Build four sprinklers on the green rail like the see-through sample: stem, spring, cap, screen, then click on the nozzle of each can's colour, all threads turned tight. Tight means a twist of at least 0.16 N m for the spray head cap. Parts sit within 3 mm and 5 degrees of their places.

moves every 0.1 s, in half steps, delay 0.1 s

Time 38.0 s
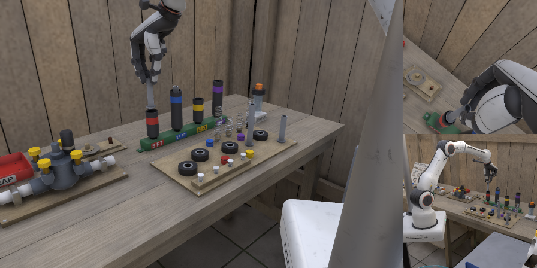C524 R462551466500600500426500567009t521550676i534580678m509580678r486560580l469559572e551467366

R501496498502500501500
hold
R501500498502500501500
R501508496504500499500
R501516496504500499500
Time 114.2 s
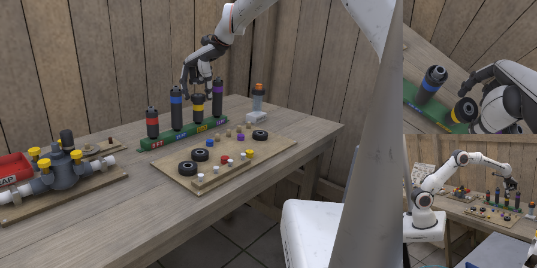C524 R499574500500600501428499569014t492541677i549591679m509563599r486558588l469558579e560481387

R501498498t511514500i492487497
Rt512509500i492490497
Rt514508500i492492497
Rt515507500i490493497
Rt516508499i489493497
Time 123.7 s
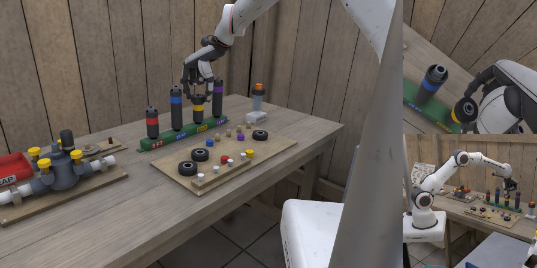C524 R499575500500600501428499569027t501532677i541600679m509563599r486558588l469558579e560481387

Rt499513500i501488499
Rt508514500i493487498
Rt511514500i492487497
Rt513509500i493490497
Rt513507500i492491497
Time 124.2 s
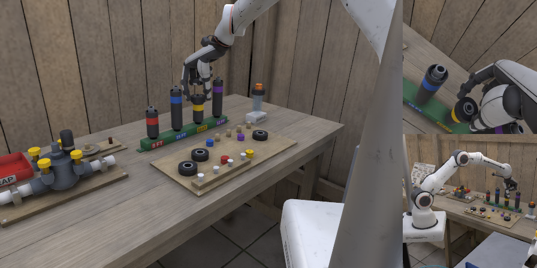C524 R499575500500600501428499569011t494543677i547589679m509563599r486558588l469558579e560481387

Rt515507500i490492497
Rt516507499i489493497
Rt518508498i488492496
Rt518510497i487491496
Rt517512497i488489497
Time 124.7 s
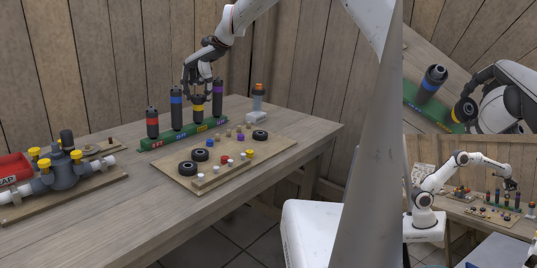C524 R499575500499600501428499569023t505535677i537596679m509563599r486558588l469558579e560481387

Rt515514497i491487497
Rt512515497i494486497
Rt504499499i497501499
Rt500496499i499504500
Rt498496499i502504500
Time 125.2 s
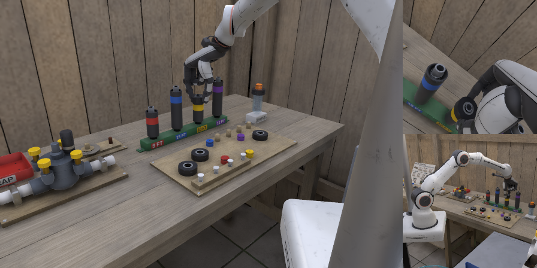C524 R499575501499600501428499569030t521531677i521602678m509563599r486558588l469558579e560481387

R501498498t490499500i510501500
Rt480504500i519495500
Rt476511500i523489500
Rt482513500i516488500
Rt494513500i506489499
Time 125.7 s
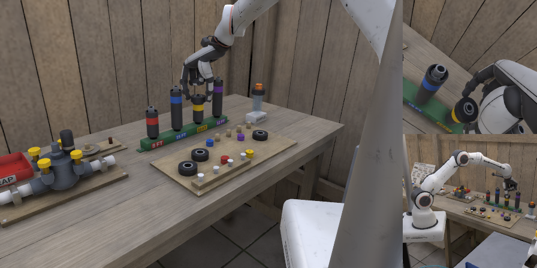C524 R499575500500600501428499569027t500533677i542599679m509563599r486558588l469558579e560481387

Rt505513500i496488498
Rt510514500i492487497
Rt512509501
Rt513508500i493490497
Rt514507500i491492497
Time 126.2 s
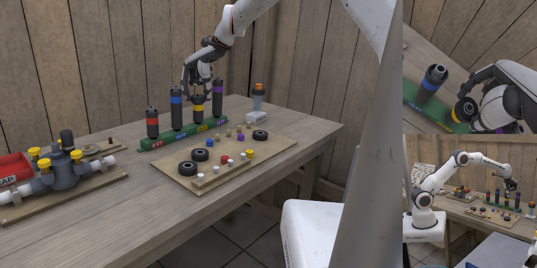C524 R499575500500600501428499569012t495543677i547589678m509563599r486558588l469558579e560481387

Rt516507499i489493497
Rt517507498i487493497
Rt518509498i487491497
Rt518511497i488490496
Rt516513497i490488497
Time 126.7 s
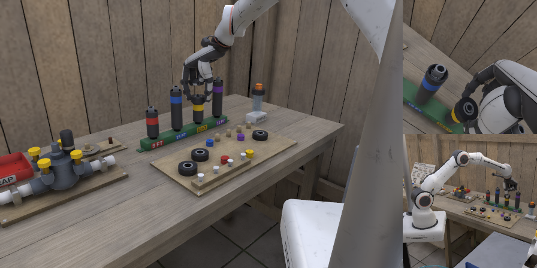C524 R499575500499600501428499569025t507534677i534598679m509563599r486558588l469558579e560481387

Rt513515497i493486497
Rt505500499i496500500
Rt501497499i498503500
Rt500496499i500504499
Rt495498500i506502500
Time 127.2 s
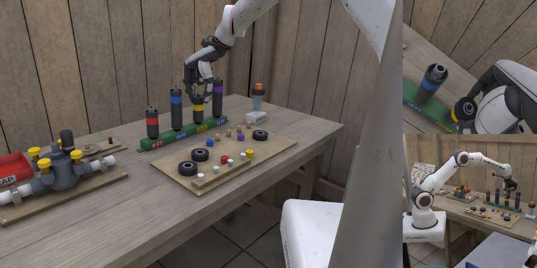C524 R499575500499600501428499569031t521530677i521603679m509563599r486558588l469558579e560481387

Rt484502500i516498500
Rt476509500i522491500
Rt477513500i520487500
Rt489512500i510488500
Rt502512500i500489498
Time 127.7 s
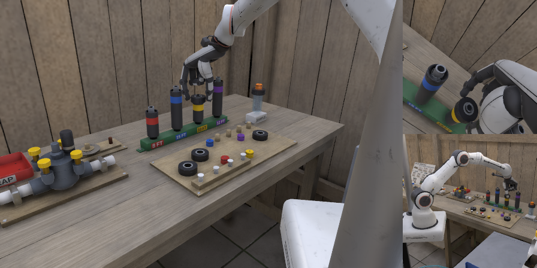C524 R499575500500600501428499569022t495536677i546596678m509563599r486558588l469558579e560481387

Rt510514500i493487497
Rt511513500i492487497
Rt512508501i492490498
Rt513507500i491491497
Rt515506500i490492497
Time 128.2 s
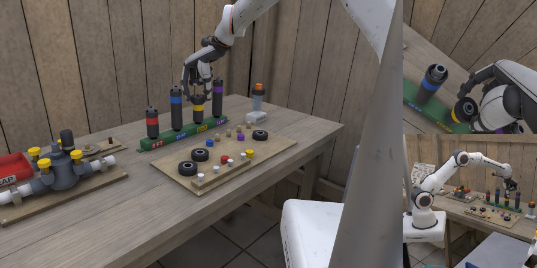C524 R499575500500600501428499569012t496542677i546590679m509563599r486558588l469558579e560481387

Rt517507498i489493496
Rt518508498i488492497
Rt519510497i488491496
Rt517512497i488489497
Rt515514497i491487497
